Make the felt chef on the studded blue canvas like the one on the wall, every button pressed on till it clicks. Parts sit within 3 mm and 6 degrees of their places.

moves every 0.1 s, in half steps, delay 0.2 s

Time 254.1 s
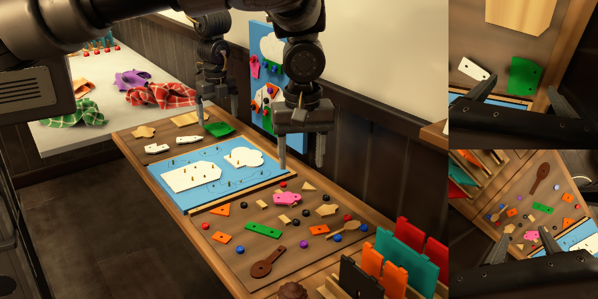C528 R526612434500600500400500498061e506512385 L482640554500600500588500548103e445537589

L502524498
L502528500
L500528500
L500518500
hold
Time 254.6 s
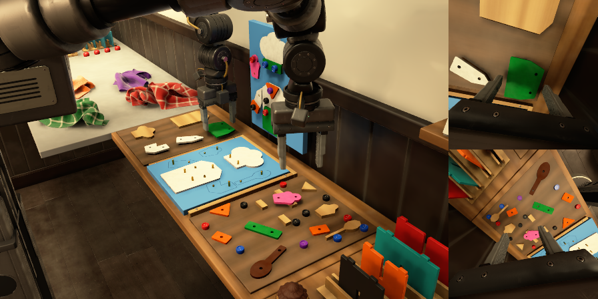C528 R526612434500600500400500498061e506512385 L482644553500600500587500549083e445541587

hold
hold
L500498500500500500460
L500500500500500500460
L500500500500500500460
L498500500500500500460
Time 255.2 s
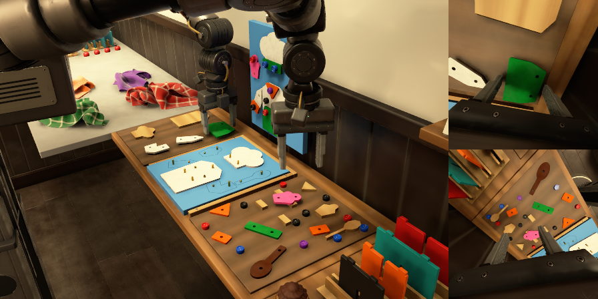C528 R526612434500600500400500498061e506512385 L482647553500600500587500549083e446543587

L498500500500500500490
L500500500500500500490
L500486500500500500490
L500462500
L494442482
L483438452e514458490
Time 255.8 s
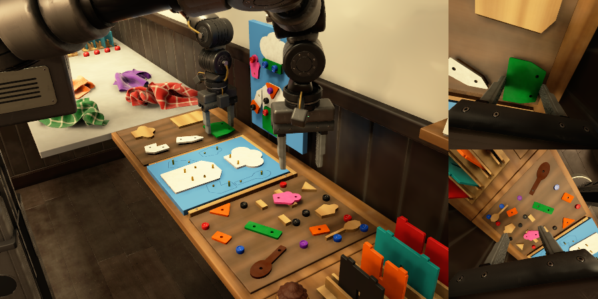C528 R526612434500600500400500498061e506512385 L482647553500600500587500549069e446543587

L472454421
L464476397
L461494385500500500500
L459504381
L459504383
